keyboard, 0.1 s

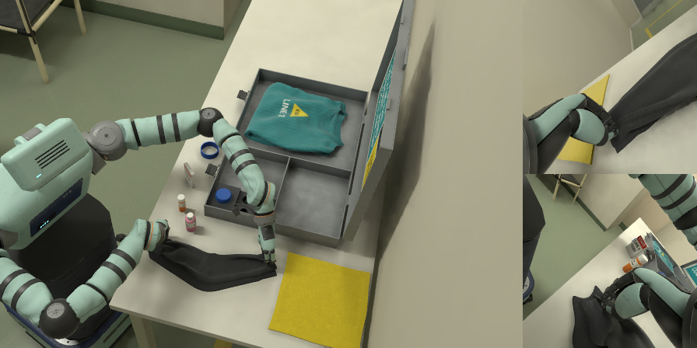R -219 1410 837, -1 100 -3, 29 3 96, 0, tips 13 39 102, 18 47 105, 3 45 104. L 94 1408 790, 3 100 -9, -32 9 94, 0, tips 13 -38 102, 15 -49 105, 3 -46 104. Base. Camera 1426, 5 79 62, 100 -6 0

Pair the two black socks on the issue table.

R> a3 s10 q2 L> a1 q2
